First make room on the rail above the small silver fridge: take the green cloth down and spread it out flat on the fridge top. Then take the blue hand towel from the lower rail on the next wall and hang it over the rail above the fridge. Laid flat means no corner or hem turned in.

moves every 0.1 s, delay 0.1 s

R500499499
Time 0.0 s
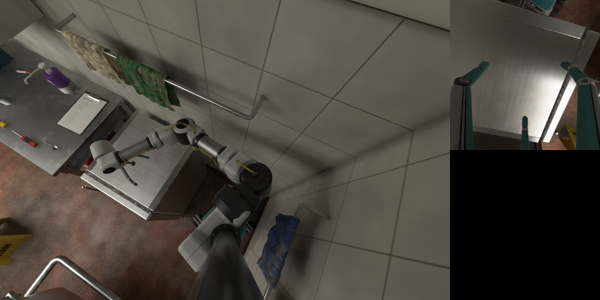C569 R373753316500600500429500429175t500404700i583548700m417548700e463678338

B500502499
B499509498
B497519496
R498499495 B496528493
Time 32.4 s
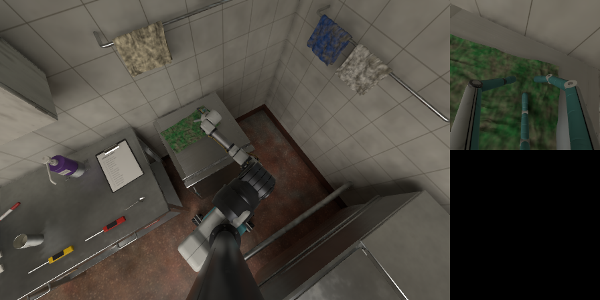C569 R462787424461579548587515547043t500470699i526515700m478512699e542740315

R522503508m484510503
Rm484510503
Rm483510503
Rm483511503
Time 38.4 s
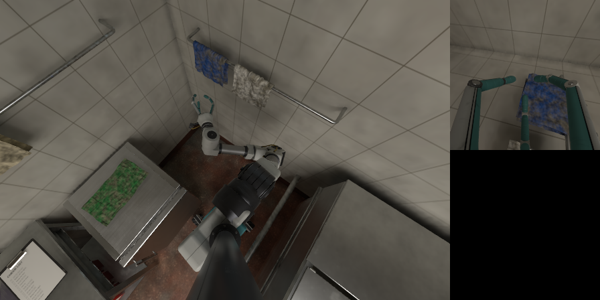C569 R469708405475518595532409526048t500469699i526515700m473515700e569726324

R536478508505510505500
R549471511507513507500e520492493
R552468511508515507500e518493494
R551467510508516508500e514494495
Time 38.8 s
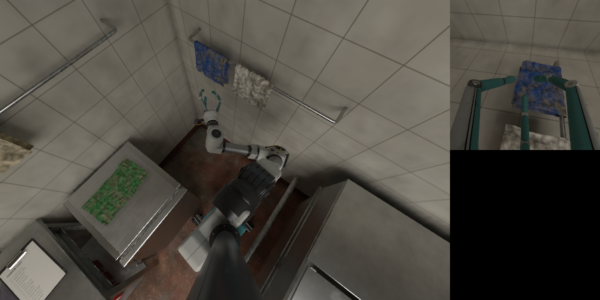C569 R483701410485511598540410516048t500469699i526515700m473515700e575725323

R547467511508515508500e510496496
R538473514507513506500e506496499
R526480518505509504500e503496503
R513488524e499495508
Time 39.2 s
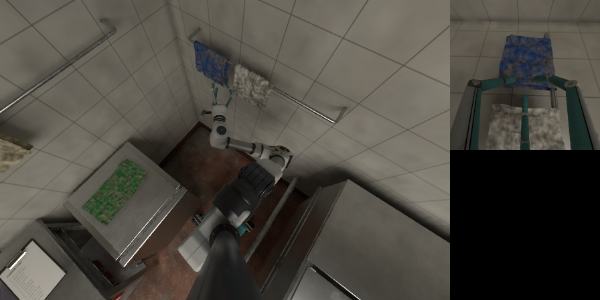C569 R499690415501502600549413501048t500469699i526515700m473515700e578723322

R502493527e497495511
R496497529e494495513
R492498528e494495513
R487499524500497500500e494494512
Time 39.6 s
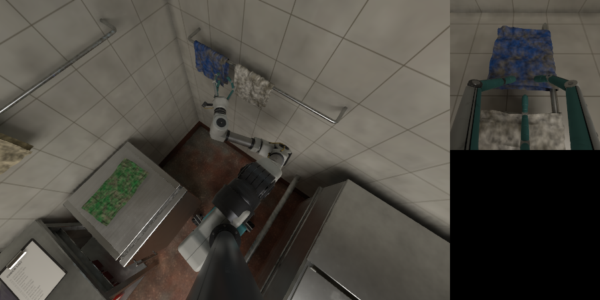C569 R501688424503500600550413498048t500469699i526515700m473515700e577722325

R481499520500494500500t500503500i497499500m503498500e496493511
R477499517500491500500t500505500i495498500m505497500e500492510
R475498516501489500500t500505500e504490510
R474498516500485500500t500501500i499500500m501500500e513485508
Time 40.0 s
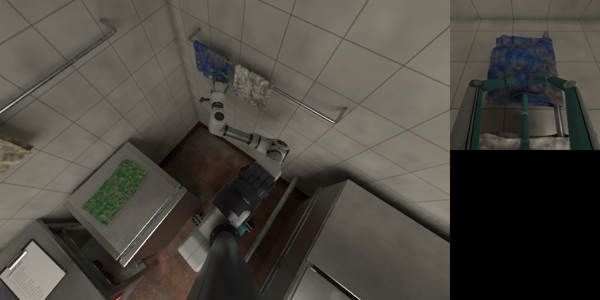C569 R494688432496500600550413502041t500473699i523513700m477513700e574720330

R474498515500481500500t500505499i494496498m506496498e521480507
R475498515500478500500t500502500i498499500m502499500e525476506
R474499515500478500500t500504500i496498500m504498500e523476506
R472498517500479500500t500503501i498499501m503499501e514479509
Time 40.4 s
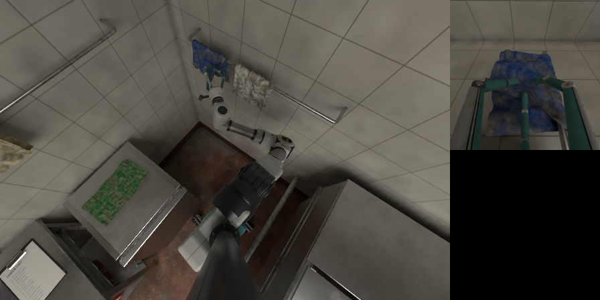C569 R483688438475500597548413513032t500477699i519511699m481511699e579714333

R470498519500481500500t500504500i497498500m504498500e506483512
R471498519500484500500t500505500i496498500m504497500e500487513
R475498516500486500500t500505500i496498500m504497500e497489512
R483498510500491500500t500505500i496498500m504497500e498493508
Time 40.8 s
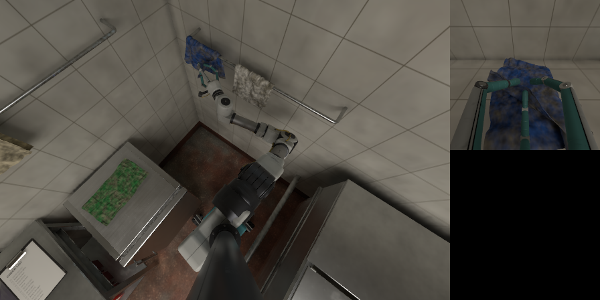C569 R471688445454500589544413523023t500482699i515509699m485509699e581708337

R492498504500495500500t500505500i496498500m504498500
Rt500505500i496497500m504498500
Rt500505500m504498500
R500498498t500505500i496497500m504498500
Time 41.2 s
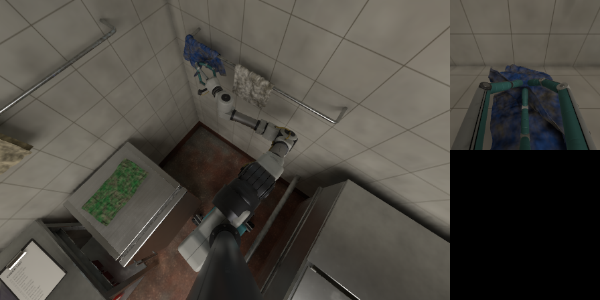C569 R468688447449500586543413526011t500489699i511506699m489506699e580706339

Rt500505500i496498500m504498500
Rt500505500i496498500m504498500
Rt500505500i496498500m504497500
Rt500506500i496498500m505497500
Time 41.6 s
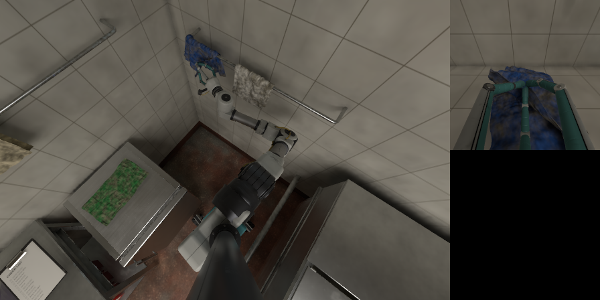C569 R468688447449500586543413526002t500494700i507504700m493505700e580706339

Rt500506500i495497500
Rt500507499m506495499
Ri494496499m507494498
Ri496497498m505496498
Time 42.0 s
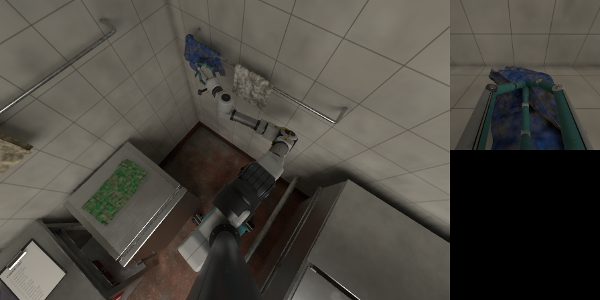C569 R468688447449500586543413526001t500495702i506504701m494505702e580706339

Rt500511496i490494496m510493495
R494493491t500515494i485491493m516490492
R485484479t500517493i482489492m519488491
R476475468e494493510
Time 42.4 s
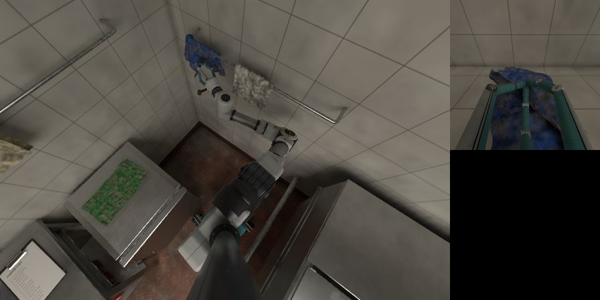C569 R467687445449500586543413526000t500496701i505504701m494506701e580706339

R471469462e491491514
R471463462499500501500e486491517
R471457463497501503500e478492520
R472450465495501504500
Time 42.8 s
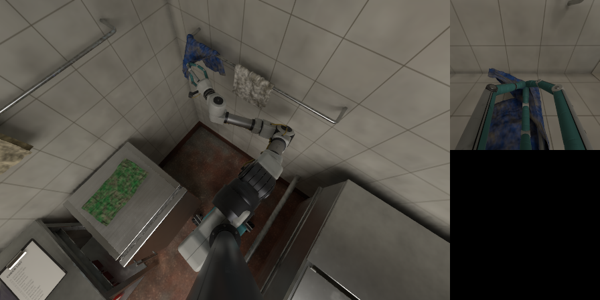C569 R458676433449500586544414526000t500496701i505503701m494506701e576704344

R471445467493501504500
R471443468493501505500
R471442469493502505500e443492527
R471442469494501504500e441488526
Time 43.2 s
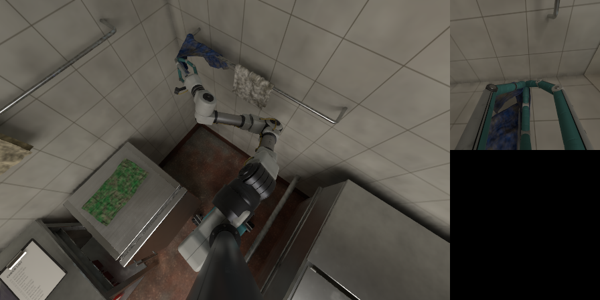C569 R448658423451504587549419532000t500496701i505503701m494506701e562702352

R471441469495498503500e443482524
R471442469497496502500e447478520
R471442470499494501500e451474518
R471442471500493500500e454471516
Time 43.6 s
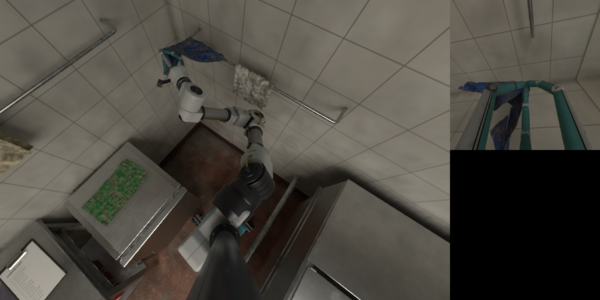C569 R438639413449507586551423537000t500496701i505503701m494506701e541697361

R471443472500492500500e457467514
R472441475500492501500
R473440477500492501500
R474438480501493501500
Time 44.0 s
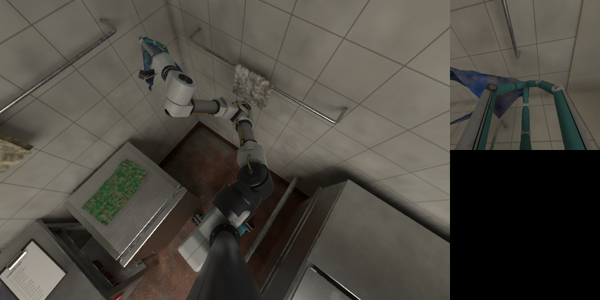C569 R427619404441507581548423542000t500496701i505503701m494506701e523686366

R476437483501493501500e466457505
R477435486501493501500e471455504
R479434488501493501500
R480434488501493501500
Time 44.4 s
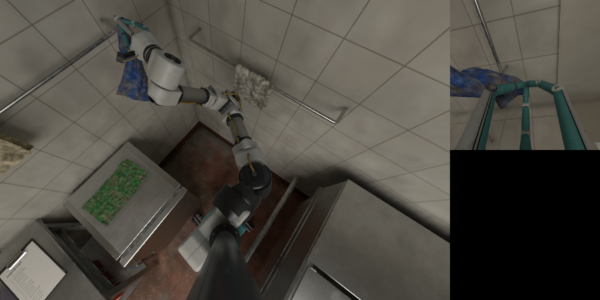C569 R418597399435506576545423545000t500496701i505503701m494506701e509670368

R479434488501493501500
R479434488501493501500
R479434488501493501500e478451491
R479434488501493502500e481450489
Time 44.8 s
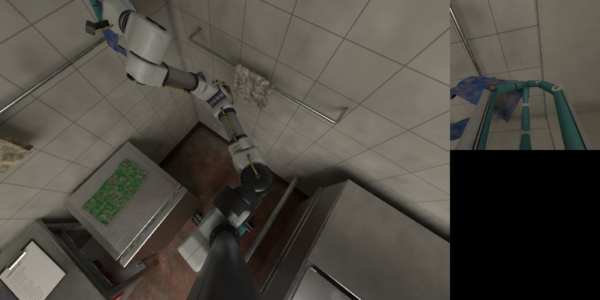C569 R411574395429505570542423548000t500496701i505503701m494506701e498653367

R479434488501492502500e484449487
R483446489
R490467492501496501500
hold
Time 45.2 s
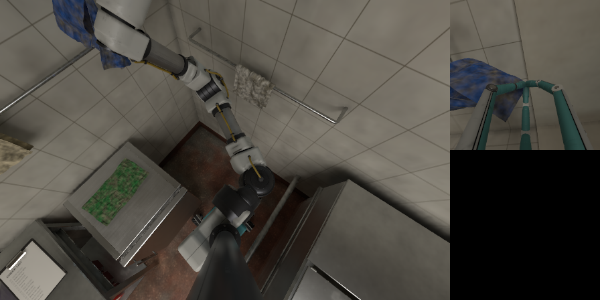C569 R404553392424504564539423551000t500496701i505503701m494506701e491635362

R500496498
hold
hold
hold
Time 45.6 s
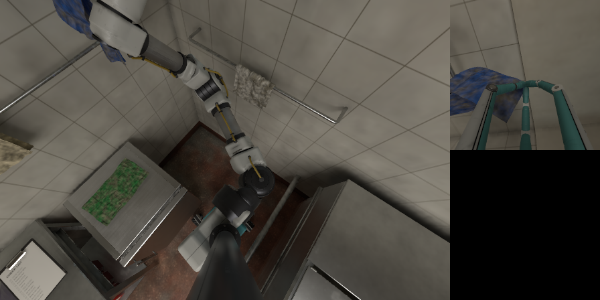C569 R403552392423503564539423551000t500496701i505503701m494506701e490632361

hold
hold
hold
hold
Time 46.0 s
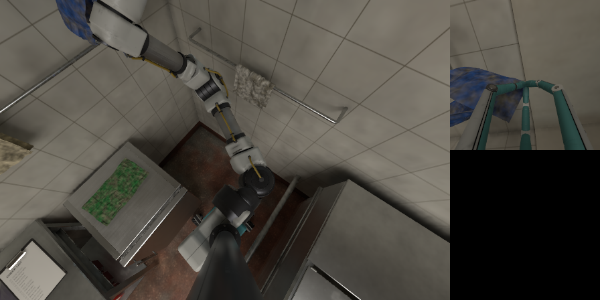C569 R403552392423503564539423551000t500496701i505503701m494506701e490633361

hold
hold
hold
hold
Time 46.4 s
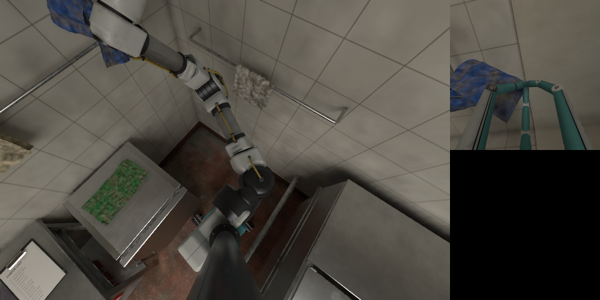C569 R403552392423503564539423551000t500496701i505503701m494506701e490633361

hold
hold
hold
hold
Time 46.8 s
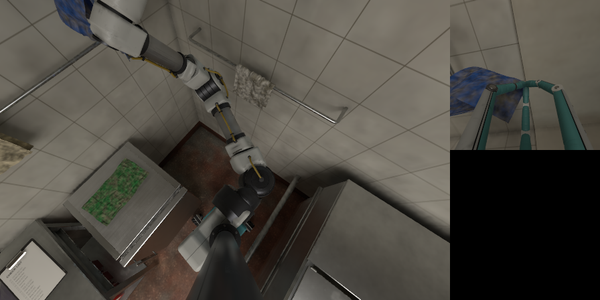C569 R403552392423503564539423551000t500496701i505503701m494506701e490633361

hold
hold
hold
hold
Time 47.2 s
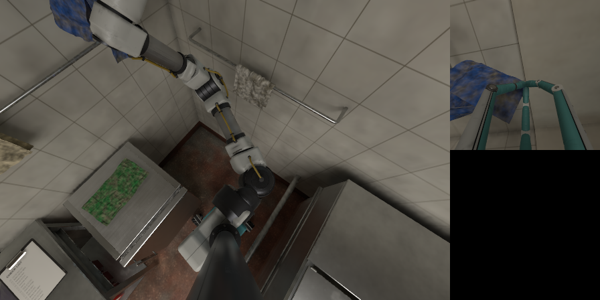C569 R403552392423503564539423551000t500496701i505503701m494506701e490633361

hold
hold
hold
hold
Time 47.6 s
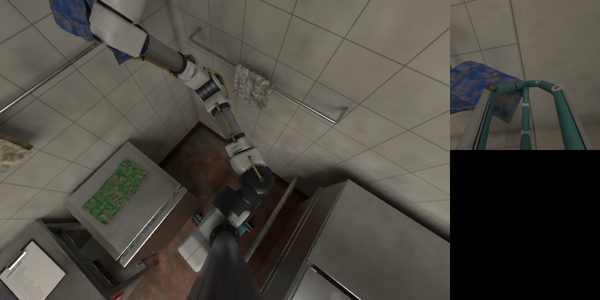C569 R403552392423503564539423551000t500496701i505503701m494506701e490633361

hold
hold
hold
hold
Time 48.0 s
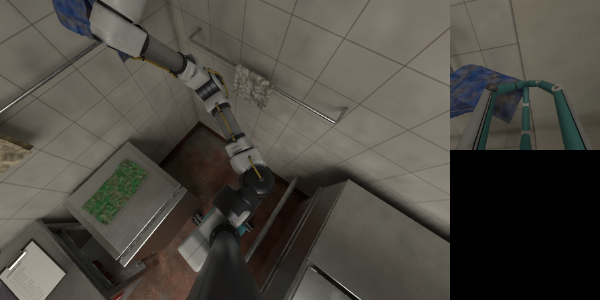C569 R403552392423503564539423551000t500496701i505503701m494506701e490633361

hold
hold
hold
hold
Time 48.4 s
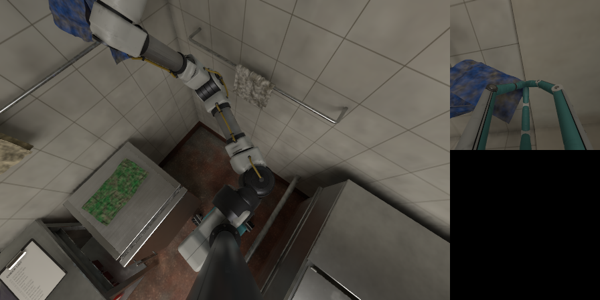C569 R403552392423503564539423551000t500496701i505503701m494506701e490633361

hold
hold
hold
hold
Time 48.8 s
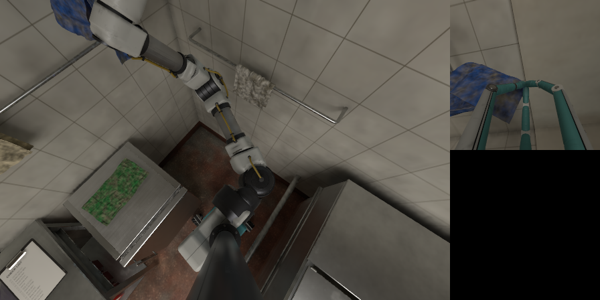C569 R403552392423503564539423551000t500496701i505503701m494506701e490633361

hold
hold
hold
hold
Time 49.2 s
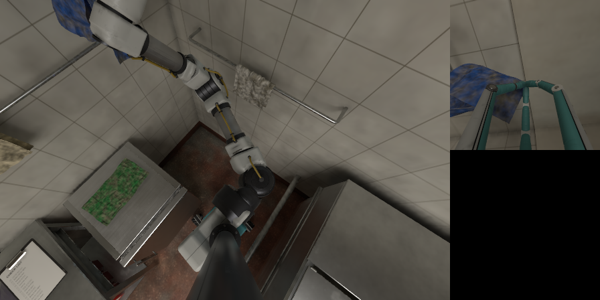C569 R403552392423503564539423551000t500496701i505503701m494506701e490633361

hold
hold
hold
hold
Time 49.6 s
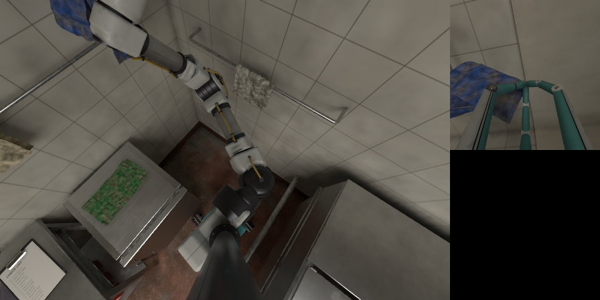C569 R403552392423503564539423551000t500496701i505503701m494506701e490633361

hold
hold
hold
hold
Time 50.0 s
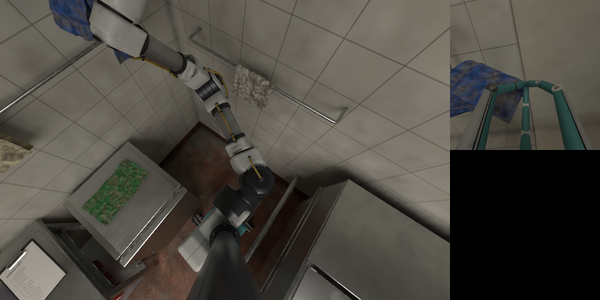C569 R403552392423503564539423551000t500496701i505503701m494506701e490633361

hold
hold
hold
hold
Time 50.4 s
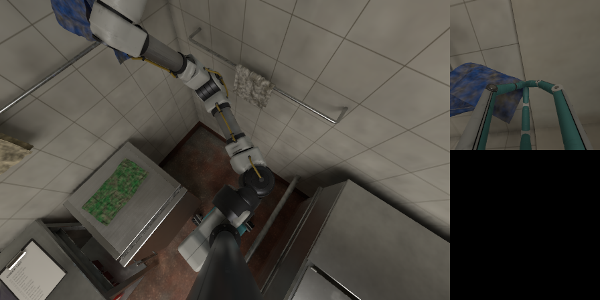C569 R403552392423503564539423551000t500496701i505503701m494506701e490633361

hold
hold
hold
hold
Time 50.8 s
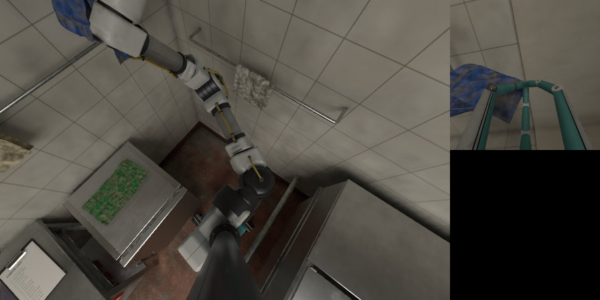C569 R403552392423503564539423551000t500496701i505503701m494506701e490633361

hold
hold
hold
hold
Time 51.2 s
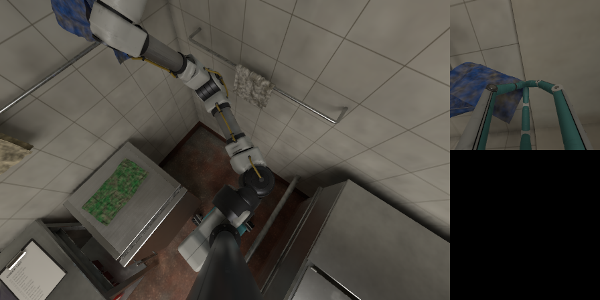C569 R403552392423503564539423551000t500496701i505503701m494506701e490633361

hold
hold
hold
hold
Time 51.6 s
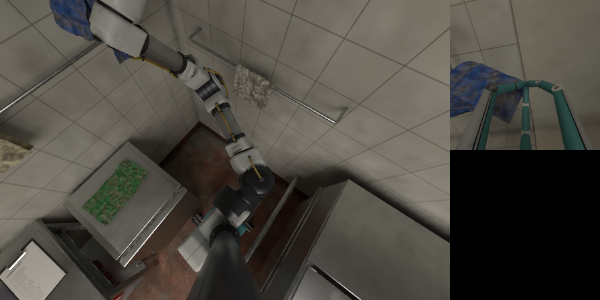C569 R403552392423503564539423551000t500496701i505503701m494506701e490633361

hold
hold
B500499503
B499497511
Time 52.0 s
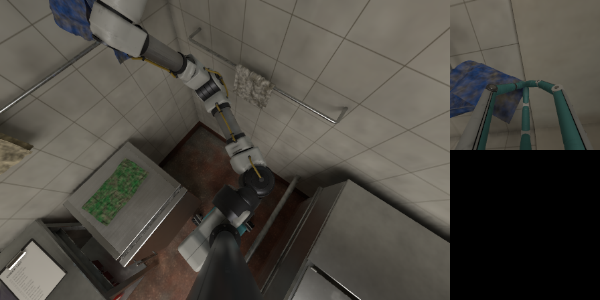C569 R403552392423503564539423551000t500496701i505503701m494506701e490633361

B498495522
B497492533
B497489543
R501499498 B497486553
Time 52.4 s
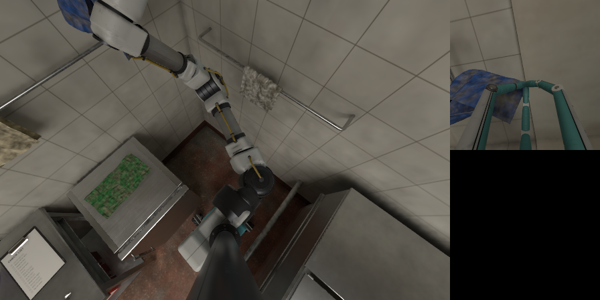C569 R403552392423503564539423551000t500496701i505503701m494506701e493633362

B496484561
B495482568
B495481573
R500498496 B496481575
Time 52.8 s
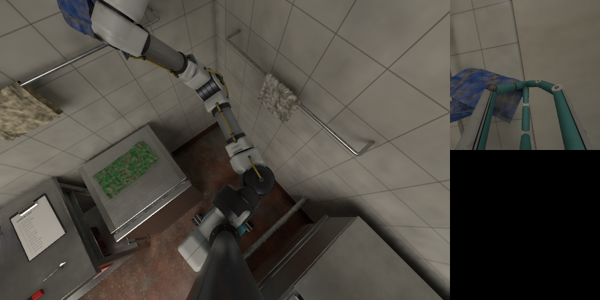C569 R404552392423503564539423551000t500496701i505503701m494506701e494633362

B496481576
B495481576
B495481574
B496482570
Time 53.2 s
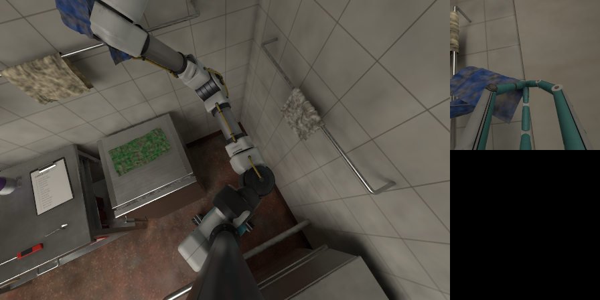C569 R403552392423503564539423551000t500496701i505503701m494506701e493633361

B496483565
B496485557
B496488548
B497491538
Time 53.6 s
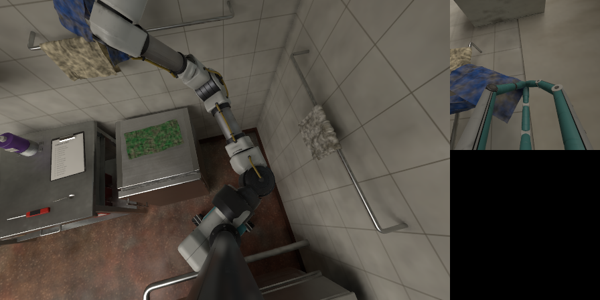C569 R403552392423503564539423551000t500496701i505503701m494506701e492632361

B498493528
B499496517
hold
hold
